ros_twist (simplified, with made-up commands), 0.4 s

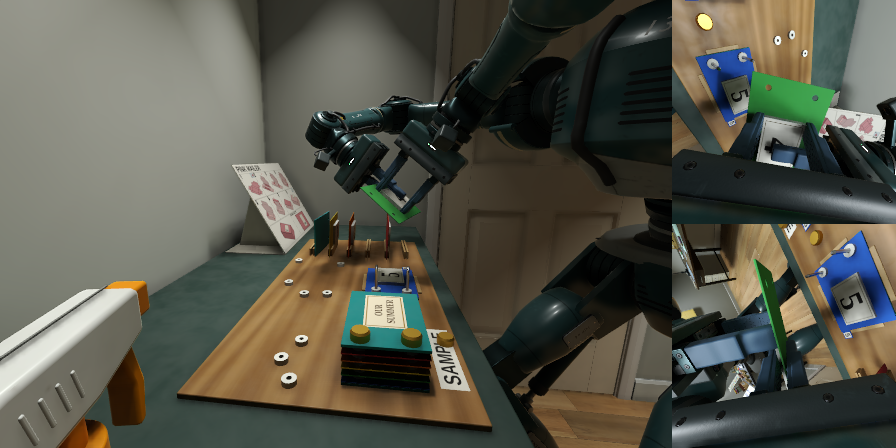R 363 -171 817, -60 50 -62, 47 -40 -79, 8. L 378 -138 822, 48 -39 -79, 60 -51 62, 50. Base. Camera 578 390 887, -17 -96 -21, -98 17 0

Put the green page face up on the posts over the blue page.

right_twist: {linear: {x: 0.001, y: 0.000, z: 0.001}, angular: {x: -0.01, y: 0.00, z: 0.00}}
right_gripper: {position: 0.034}
left_twist: {linear: {x: 0.000, y: 0.000, z: 0.001}, angular: {x: -0.01, y: -0.01, z: 0.00}}
left_gripper: {position: 0.045}
cmd_vel: {linear: {x: 0.000, y: 0.000}, angular: {z: 0.000}}
